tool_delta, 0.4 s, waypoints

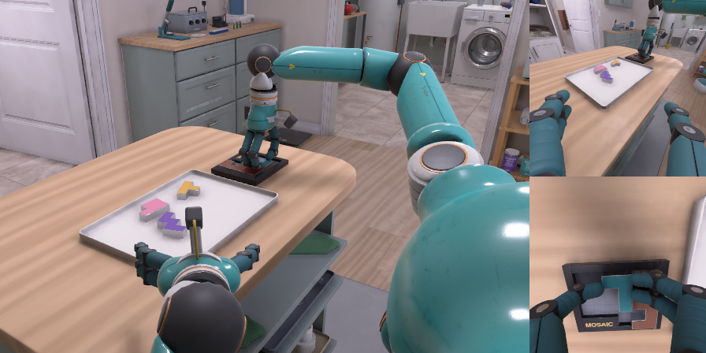R 2 440 996, 0 100 -1, -52 -1 -85, 32, tips 0 -26 130, 12 24 130, -12 24 130. L -84 365 526, -15 34 93, 99 2 15, 126, tips 0 75 145, 12 -74 147, -12 -74 147. Base. Camera 461, 1 43 90, 100 -1 0

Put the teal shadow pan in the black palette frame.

R500500500500500500502t500498500i500502500m500502500 B500500500
